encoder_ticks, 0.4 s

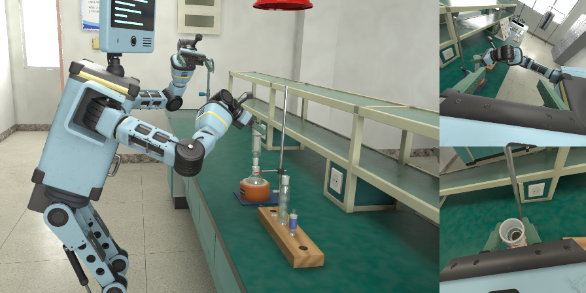R joints 85 29 -48 106 -148 83 44, 641 -139 283, 81 15 -57, 17 -99 -1, 40. L joints 99 33 -26 111 107 -79 8, 416 76 515, 12 -92 -38, -97 -19 15, 110. Torso joints 454. Base. Camera 173 -1636 592, 20 95 -24, 98 -19 3
3015,2380,1498,3250,362,2994,2551,40,3180,2421,1750,3309,3263,1150,2142,110,454,0,0,2048

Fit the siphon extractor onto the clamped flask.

3009,2381,1497,3249,358,2987,2553,31,3180,2421,1750,3309,3263,1150,2142,110,454,0,0,2048
